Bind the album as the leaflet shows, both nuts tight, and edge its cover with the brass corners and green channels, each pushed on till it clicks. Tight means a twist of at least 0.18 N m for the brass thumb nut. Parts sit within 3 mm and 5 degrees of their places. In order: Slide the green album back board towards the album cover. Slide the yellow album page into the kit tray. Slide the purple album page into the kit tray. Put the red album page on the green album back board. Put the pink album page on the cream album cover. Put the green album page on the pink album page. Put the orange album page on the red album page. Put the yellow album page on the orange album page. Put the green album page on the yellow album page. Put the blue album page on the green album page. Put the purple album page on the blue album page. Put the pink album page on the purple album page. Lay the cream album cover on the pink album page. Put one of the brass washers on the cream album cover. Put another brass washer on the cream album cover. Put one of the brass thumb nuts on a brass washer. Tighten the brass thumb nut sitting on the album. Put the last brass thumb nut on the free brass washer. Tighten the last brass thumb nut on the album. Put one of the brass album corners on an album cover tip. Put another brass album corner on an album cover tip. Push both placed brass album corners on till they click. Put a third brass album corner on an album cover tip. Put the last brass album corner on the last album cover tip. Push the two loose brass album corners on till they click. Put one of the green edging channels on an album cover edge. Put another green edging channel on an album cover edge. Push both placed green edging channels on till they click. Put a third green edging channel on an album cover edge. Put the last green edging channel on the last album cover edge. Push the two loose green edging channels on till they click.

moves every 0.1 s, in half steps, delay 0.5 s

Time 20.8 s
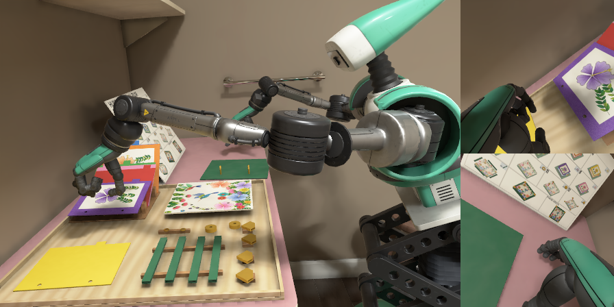C515 R506579590500600500404500529096t515490624i521604625m504604625r488604622l472603603e603559617 L426568451500600506600500493016t517475607i517431608m506457574r490460566l478461559e525534405

L507520597508498500500
L507518597510500501500
L506510575
L503504537504500501500
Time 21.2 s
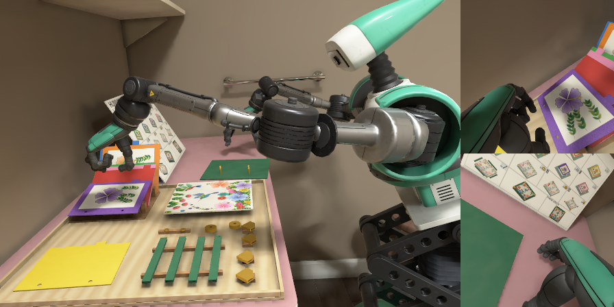C515 R506579590500600500404500529096t515490624i521604625m504604625r488604622l472603603e603559617 L428564471500599512600501494016t517475607i517431608m506457574r490460566l478461559e522532414

L502500507
hold
hold
hold
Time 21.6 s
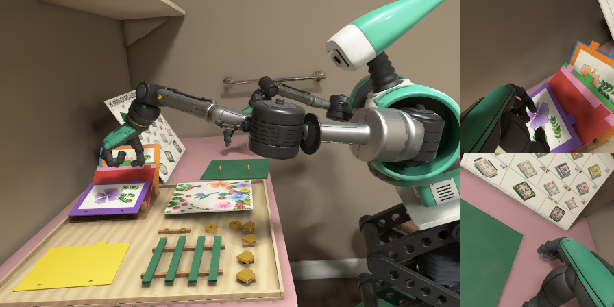C515 R506579590501600500404500529096t515490624i521604625m504604625r488604622l472603603e603559617 L430568490500598518600501494016t517475607i517431608m506457574r490460566l478461559e519534423

L503526524501500498500e496502513
L507550544501500496500e495510523
L508560542
L504548528
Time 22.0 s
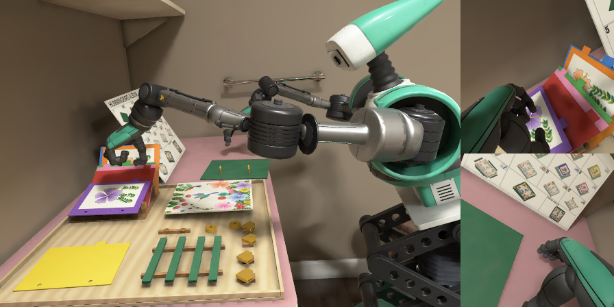C515 R506579590500600500404500529096t515490624i521604625m504604625r488604622l472603603e603559617 L430568491499598519600502494016t517475607i517431608m506457574r490460566l478461559e518534424

L502536513
L500522506
L501510503
hold
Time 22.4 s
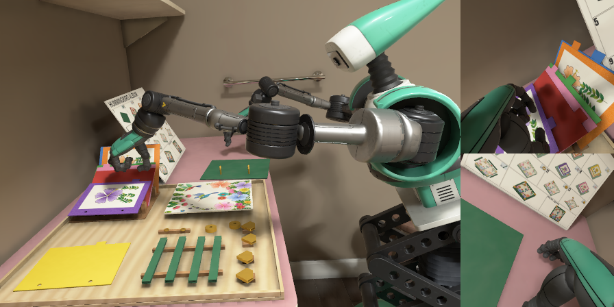C515 R506579590500600500404500529096t515490624i521604625m504604625r488604622l472603603e603559617 L431576498501598519600500494016t517475607i517431608m506457574r490460566l478461559e517536427

hold
Lt500495499i500505500
hold
Lt500496500
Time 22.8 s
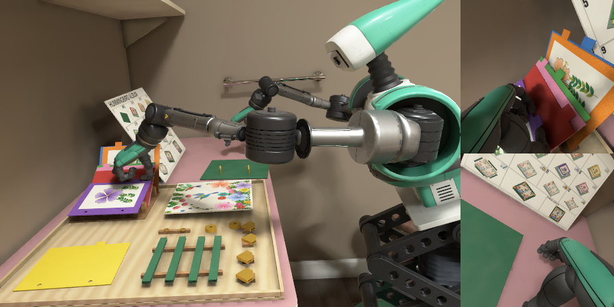C515 R506579590500600500404500529096t515490624i521604625m504604625r488604622l472603603e603559617 L431582500501598519600500494016t517475607i517432607m506457574r490460566l478461559e517538428

Lt500498500i500505500
hold
Lt500498500i500505500
Lt500499500i500500501
Lt501493496i501507496m500500499r500500498l501499499
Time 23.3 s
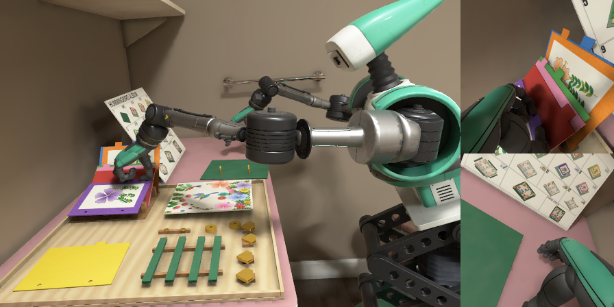C515 R506579590500600500404500529096t515490624i521604625m504604625r488604622l472603603e603559617 L431582500501598519600500494010t517471606i518435607m506457574r490460566l478461559e517538428

Lt502484492i503515491m500500497r500500497l501500497
Lt503478487i505521486
Lt502480488i504520487m500500497r500500497l501500497
Lt502480489i504520488m500500497r500500497
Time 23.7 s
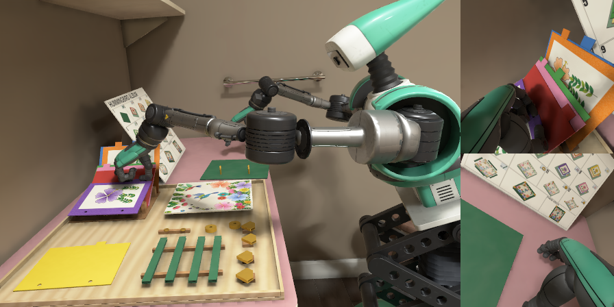C515 R506579590500600500404500529096t515490624i521604625m504604625r488604622l472603603e603559617 L431581500501598519600500494007t517470607i518439608m506457574r490460566l478461559e517538428

Lt501485492i503516491m500500497l501499498
Lt501487493i502514492m500500497r500500497l500500498
Lt502484492i502516491m500500497l500500498
Lt502482490i502518489m500500497r500499497l500500498
L499494496504500499500t502486492i503514492m500500497r500499497l500499498
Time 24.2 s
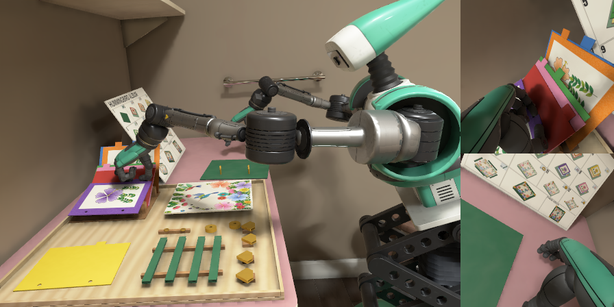C515 R506579590500600500404500529096t515490624i521604625m504604625r488604622l472603603e603559617 L431582500501598519600500494006t518469607i518438608m506456571r490460563l479461556e517538428

L500486487513500498500t501487493i503514492m500500497l500499498
L500476479521500500500t501489494i502512494r500499498
L500472473525500500500t500489494m500499498l500499499
L499472468528500498500t501489494r499499499
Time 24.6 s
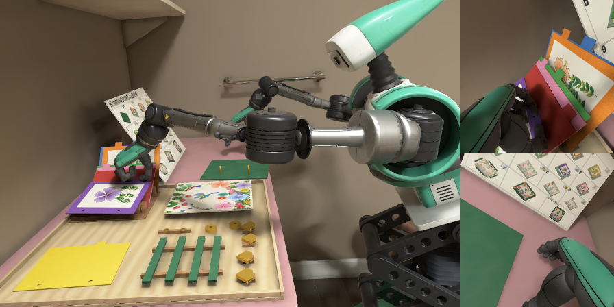C515 R506579590500600500404500529096t515490624i521604625m504604625r488604622l472603603e603559617 L431581500501598519600500494006t517469607i518439608m506456567r490460560l479461554e517538428

L498474460530500499500m500499499r499498499
L499484449523500499500
L500496441t501488493i501513492l500499500e519504454
L501512444496500501500t501489494i501512493
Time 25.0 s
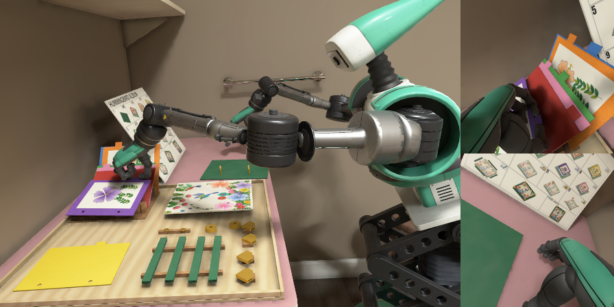C515 R506579590500600500404500529096t515490624i521604625m504604625r488604622l472603603e603559617 L431578498501596529600500494006t518469607i519439609m506456563r490459557l479459551e518539421

L500520448485500502500
L501528458479500500500
L500526475477500499500
L500524487479500500500
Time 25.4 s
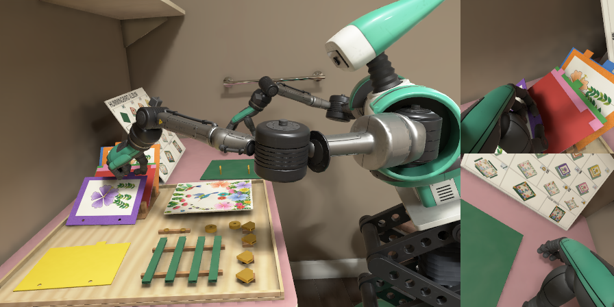C515 R506579590500600500404500529096t515490624i521604625m504604625r488604622l472603603e603559617 L431574490502589545600500494007t518469607i519439609m506455562r490457556l478459551e521542413

L501520498483500501500
L502514501487500502500
L502506501
hold
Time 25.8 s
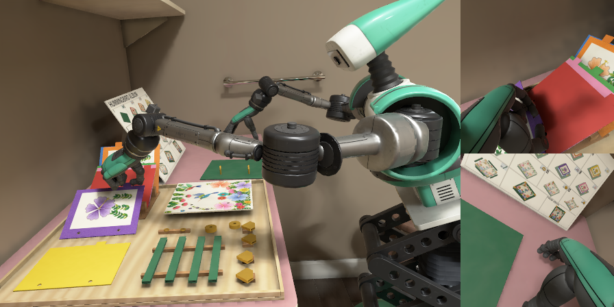C515 R506579590501600500404500529096t515490624i521604625m504604625r488604622l472603603e603559617 L430579478502593536600500494007t518469607i518439609m506455562r490457556l478458551e523542408

L500498500
hold
Lt500494497i501506497
Lt499500500i500501500
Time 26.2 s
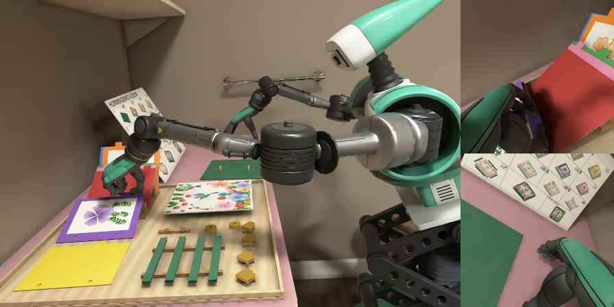C515 R506579590501600500404500529096t515490624i521604625m504604625r488604622l472603603e603559617 L430583477501597525600500494007t518469607i518439609m506455562r490457556l478458551e522541410

Lt500501500i500499500
Lt500502500i500498500
Lt500503500i500497500
Lt499506500i499493500m500501504r500501504l501502502
Lt499504500i499494499m500501506l500501502
Lt499502499m500499507r500502507l500501504
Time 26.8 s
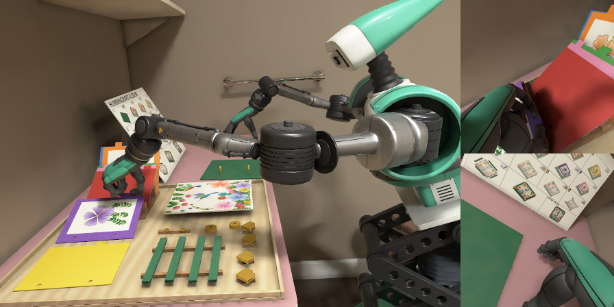C515 R506579590500600500404500529096t515490624i521604625m504604625r488604622l472603603e603559617 L430583477501597525600500494007t518469607i518439609m506455562r490457556l478458551e522541410

Lm500500506l500501503
Lm500500505r500499503l501503504
Lm500501504r500500502l501502503
Lr500500502l501500504
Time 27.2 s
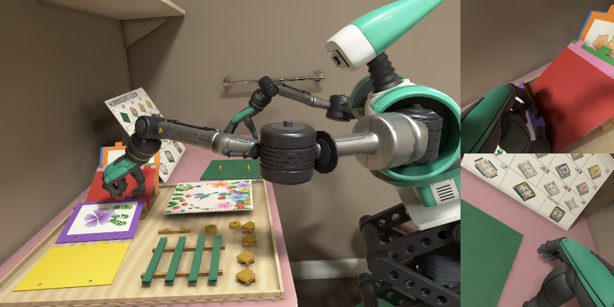C515 R506579590500600500404500529096t515490624i521604625m504604625r488604622l472603603e603559617 L430583477501597525600500494015t518475607i517433608m506456566r490458559l478459552e522541410

hold
Lm500500501
Lr500501501
L500484500
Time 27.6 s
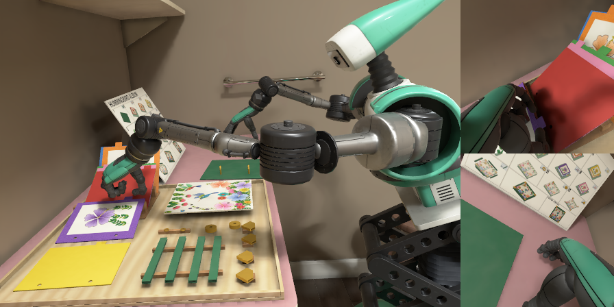C515 R506579590500600500404500529096t515490624i521604625m504604625r488604622l472603603e603559617 L430583477501597525600500494016t517475606i517431608m506456572r490459563l478461556e522541410

L500456500
L502450501
L502472501
hold
hold
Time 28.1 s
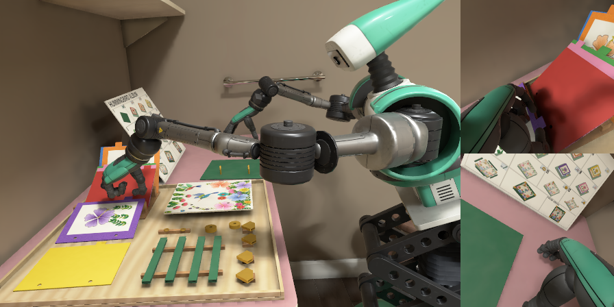C515 R506579590500600500404500529096t515490624i521604625m504604625r488604622l472603603e603559617 L430583477501597525600500494016t517475606i517431608m506456574r490460566l479461560e522541410

hold
B501504503
B502514510
B504529520
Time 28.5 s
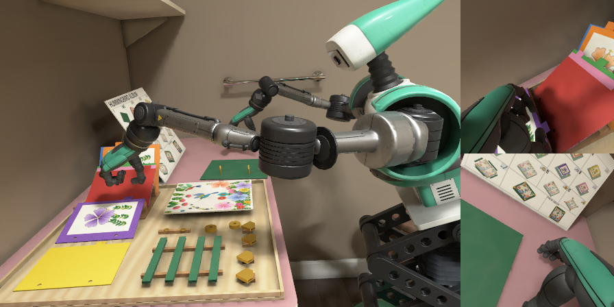C515 R506579590500600500404500529096t515490624i521604625m504604625r488604622l472603603e603559617 L431576477501597525600500494016t517475606i517431608m506456574r490460566l479461560e522539410

B505543530
B506552537
B507556540
B507556539
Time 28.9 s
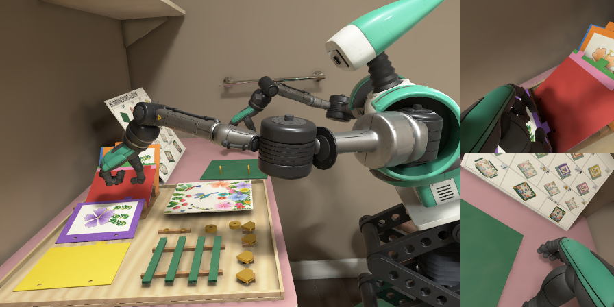C515 R505579589500600500404500528096t515490624i521604625m504604625r488604622l472603603e600559615 L430575476501597525600500495016t517475606i517431608m506456574r490460566l479461560e522539407

B506550535
B504539528
B503526518
B502511508
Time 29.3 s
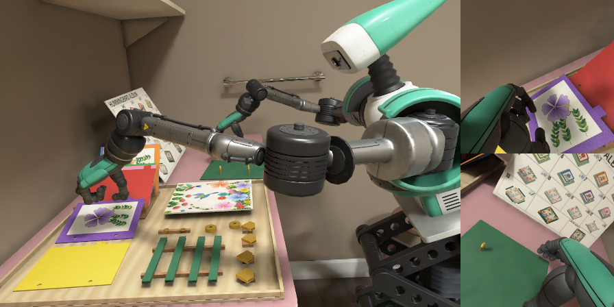C515 R492579563501600500402500521096t515490624i521604625m504604625r488604622l472603603e586559598 L426576444499597525600500503016t517475606i517431608m506456574r490460566l479461560e523539385

hold
hold
L502498501
hold
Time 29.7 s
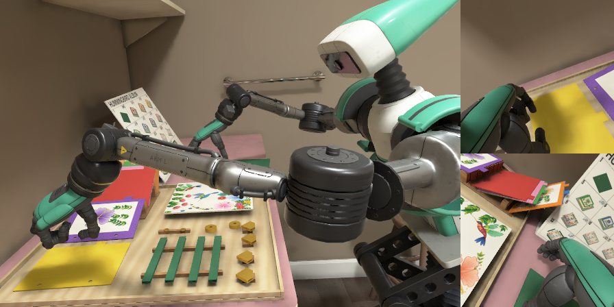C515 R477578525501600501400500510096t515490624i521604625m504604625r488604622l472603603e566559571 L425576400497597526599500514016t517475606i517431608m506456574r490460566l479461560e528539352

hold
hold
hold
Lt500501502i500498503m500500501
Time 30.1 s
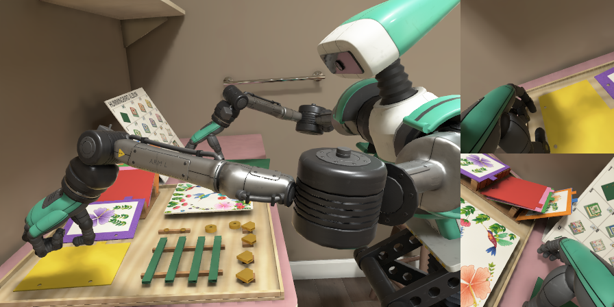C515 R476579525500600500400500509096t515490624i521604625m504604625r488604622l472603603e565559570 L425575399496597525599500514016t517475606i517431608m506456574r490460566l479461560e528539351

Lt501507510i499490512m499499514r500500504l500501501
Lt502520517i501477517m498488534r499497528l501502516
Lt501530515i502469512m498458547r497470552l499489539
Lt498529506i505476504m499446535r498438549l493456546
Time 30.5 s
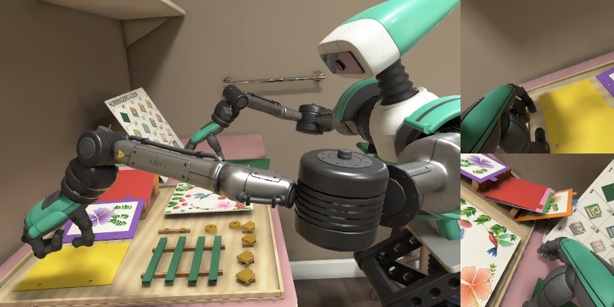C515 R476579524500600501400500509096t515490624i521604625m504604625r488604622l472603603e565559570 L425576398496597525599500514016t517475606i517431608m506456574r490460566l479461560e528539351

Lt497517500m500455516r499438526l493437526
Lt497508498i502496499m500473502r500467505l493450505
Lm500487500r500486498l499477495
Ll500492497
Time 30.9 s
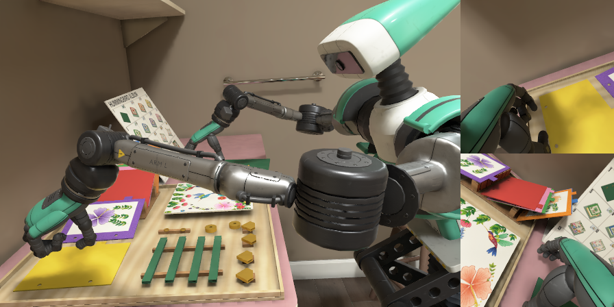C515 R476579524500600500400500509096t515490624i521604625m504604625r488604622l472603603e565559570 L425576398496597525599500514030t518483617i516419620m505456590r490461574l479462564e528539351

Lt500501500l501495497
hold
Ri499500500m500492500r500498500
Rt500499500i497501500m500470493r500475499l501489505
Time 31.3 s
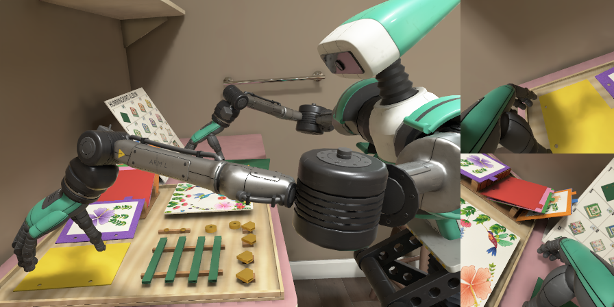C515 R476579524500600500400500509096t515490624i521604625m504604625r488604622l472603603e565559570 L425576398496597525599500514096t515511623i521395624m504397626r488399623l471402606e528539351

Rt500498499i495502499m501448473r501446482l504460504
Rm502452458r502442457l507439483
Ri497500500m504472458r502464451l506450456
Rm502491476r501488467l503476456
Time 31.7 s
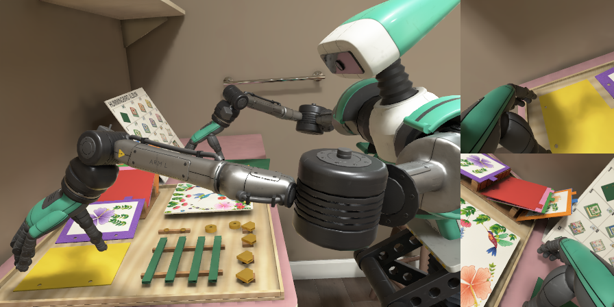C515 R476579524500600500400500509096t515490624i521604625m504603625r488604622l472603603e565559570 L425576398496597525599500514096t515513623i521394624m504393626r488394622l473398604e528539351

Rm500498490l500498476
Rm500500497r501500497l500501491
Rt500499500m500500498r501500498l500501497
Rr500501496l501500497
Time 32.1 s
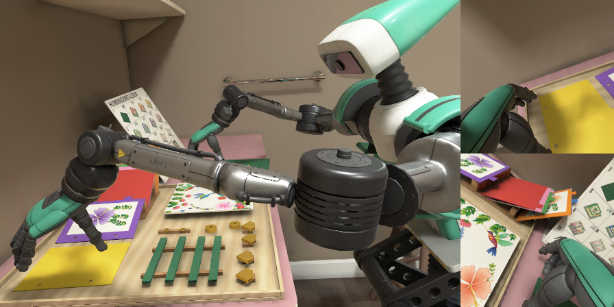C515 R476579524500600500400500509074t515488623i516603625m504552600r488551603l476562606e565559570 L425576398496597525599500514096t515512623i521394624m504393626r488394622l473398604e528539351

hold
Rr500500498
Rr500500499
hold
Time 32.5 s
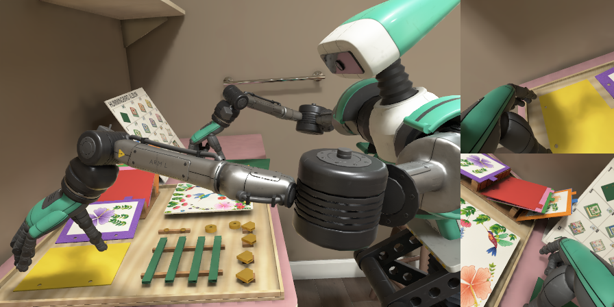C515 R476579524500600500400500509071t515488623i515605624m506544575r490540570l478539562e565559570 L425576398496597525599500514096t515512623i521394624m504393626r488394622l473398604e528539351

hold
Rt500505501i500490501 L508490521487510507500t500490501i500510501m500506499r500505500l500505503
Rt500511501i500485501 L518480541477520512500t500484501i500516501m500511499r500511500l500510505
Rt500512501i500485497 L521476553472522514500t500485501i500515501m500512500r500511500l500511505
Rt500511500i500487489 L522478551472522514500t500488500i500512500m500513500r500511500l500511503
Rt500510494i501487483 L522480551472524514500t500487500i500513500m500513500r500511500l500511501
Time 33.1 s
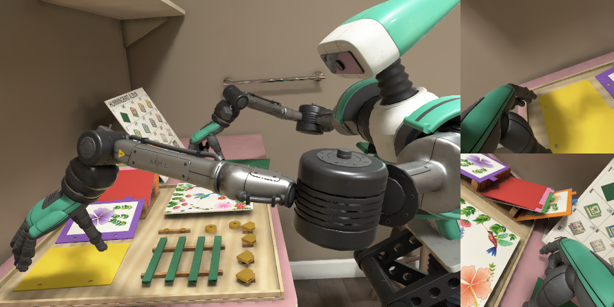C515 R476579524500600500400500509071t515488623i515605624m506544574r490540567l479539560e565559570 L425576398496597525599500514096t515512623i521394624m504393626r488394622l473398604e528539351

Rt500512487i501490487 L520482550473524512500t500486500i500512500m500512500r500511500l500511500
Rt500511483i501490493 L520482550473524512500t500488500i500511500m500512500r500511500l500509499e496476513
Rt501509487i501492498 L522482551472524514500t500492500i500505500m500512500r500512500l500504500e496478513
Rt501511494 L522484551472522514500t500498500i500504500m500505500r500510500l500503500e493484517
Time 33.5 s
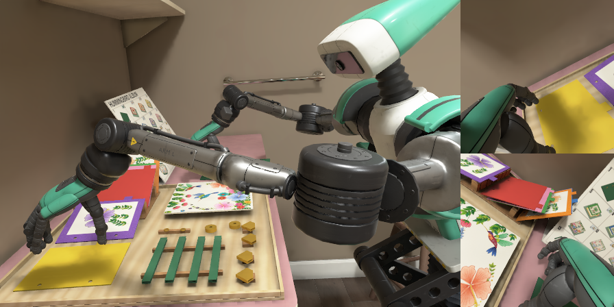C515 R476579524500600500400500509051t515499624i515588623m506544574r490540567l479539560e565559570 L428572406490599510599510501074t515497624i521410625m504405625r488405622l473409609e528536352

Rt500503499r500500499 L522488549472522514500t500498500m500505500r500505500e493486517
Rt500510498i501490497m500500498r500500497l500500498 L520490548473524512500t500494499i500505499m500501500r500503500
Rt500502499i500499500m500499500r500500499l500500499 L520490548473524512500t500499500i500501500m500502500
Rt501502500m500500501l500500501 L522492549472522514500t500494499i500503500m500502500
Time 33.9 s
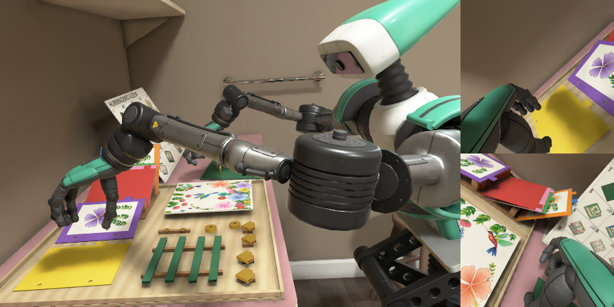C515 R476579524500600500400500509029t516514610i516573608m506544574r490540567l479539560e565559570 L432568416480598493596518480044t515482624i521425625m504421625r488419622l473423609e527532354

Rt501500500i500503501m500500501r500500501l500500501 L522492549472522514500t500502500i500498500m500501500
Ri500502501r500500501 L522494549472524514500
Rt500501500 L520498548473524512500e493486521
Rt500501500 L520498548475524513500e493486523
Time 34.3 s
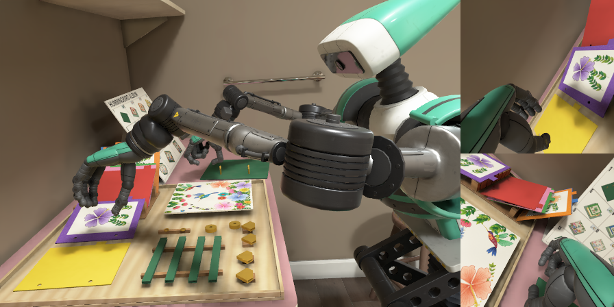C515 R476579524500600500400500509016t516523606i518565606m506544573r490540565l479539559e565559570 L436565426467592478589522460034t515477624i521429625m504426625r488426622l473425609e525530358

L521498546474524515500e493488523
L523500547472522514500e494484525
L523502547472522514500
L521502546472524514500
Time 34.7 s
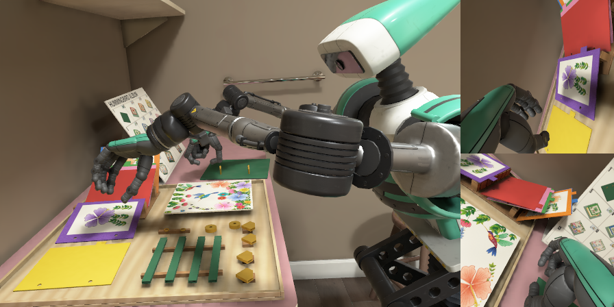C515 R476579524500600500400500509016t517524606i517568607m506543574r490540566l479539560e565559570 L440563436453582467578521441035t515478624i521428625m504428625r488427622l473425609e523527363

L521506546473524512500
L519506546473522512500
L521506546472522514500
L521506546472524514500
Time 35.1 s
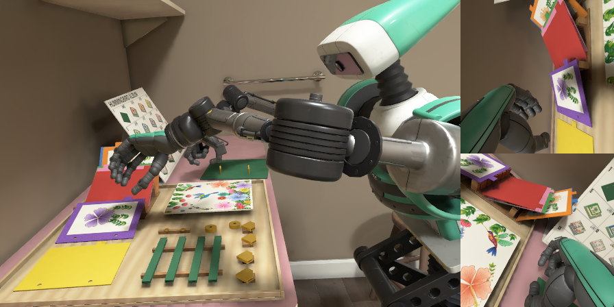C515 R476579524500600501400500509015t517525606i517569608m506543574r490540566l479539560e565559570 L443563445440570462566516427036t515478624i521428625m504428625r488427622l473425609e522525366

L522508545474524515500e498486527
L520508544474524515500
L522508545473524512500
L520508544473524512500
